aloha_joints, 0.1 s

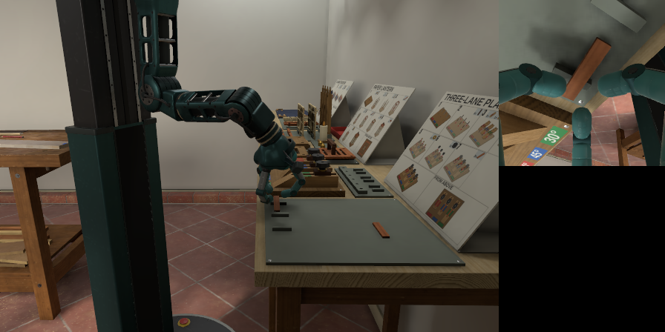R joints 10 -12 105 31 -65 145, 352 26 21, -7 17 -98, -92 -38 0, 31, tips 0 -24 136, 21 12 137, -20 12 136. Torso joints 841. Base. Camera 633 -725 321, -40 88 -26, 91 42 -1
[0.176, -0.206, 1.833, 0.534, -1.137, 2.536, 0.21, 0.000, -0.024, 0.136, 0.021, 0.012, 0.137, -0.020, 0.012, 0.136, 0.841, 0.000, 0.000, 0.000]

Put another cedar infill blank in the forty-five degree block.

[0.166, -0.208, 1.786, 0.542, -1.088, 2.516, 0.21, 0.000, -0.024, 0.137, 0.021, 0.012, 0.137, -0.020, 0.012, 0.136, 0.841, 0.000, 0.000, 0.000]
